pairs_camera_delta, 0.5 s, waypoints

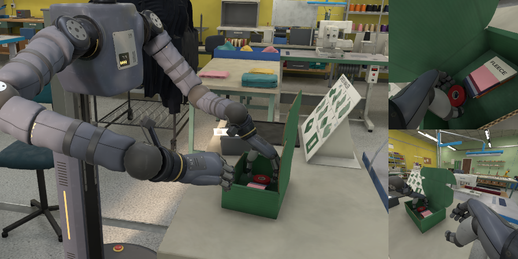R 39 113 893, 21 50 84, 95 -30 -5, 34, tips 15 22 124, 21 71 125, 4 72 125, -12 72 122, -27 74 109. L 218 151 1235, -3 94 34, -93 -15 34, 63, tips 15 -9 124, 21 -87 126, 4 -86 125, -13 -84 122, -27 -86 110. Base. Camera 591, 2 -94 -34

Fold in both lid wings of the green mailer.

R: position x=+0 y=+0 z=+0 grip=-1 thumb thumb_x=+0 thumb_y=+0 thumb_z=+0 index index_x=+0 index_y=+0 index_z=+0 middle middle_x=+0 middle_y=-1 middle_z=+0 ring ring_x=+0 ring_y=+1 ring_z=+0 little little_x=+0 little_y=+0 little_z=+0 | L: position x=+1 y=-54 z=-18 grip=+3 thumb thumb_x=+0 thumb_y=+2 thumb_z=+0 index index_x=+0 index_y=+0 index_z=+0 middle middle_x=+0 middle_y=-1 middle_z=+0 ring ring_x=+0 ring_y=-2 ring_z=+0 little little_x=+0 little_y=-3 little_z=-1 | base forward=+0 left=+0 turn_left=+0.0
